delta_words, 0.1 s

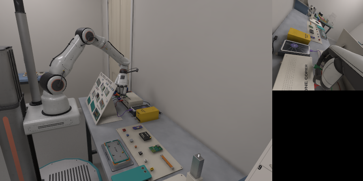R -77 496 1222, 1 100 2, -7 2 -100, 0, tips 23 52 153, 27 83 157, 9 64 89, -14 61 79, -31 60 72. Base. Camera 590, 1 33 94, 100 -4 0

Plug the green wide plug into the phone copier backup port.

R right 26 up 2 away 7 tipnear 1 cw 9 open 1t501511496i501488494m500499500r500499500l501499500 B500500500
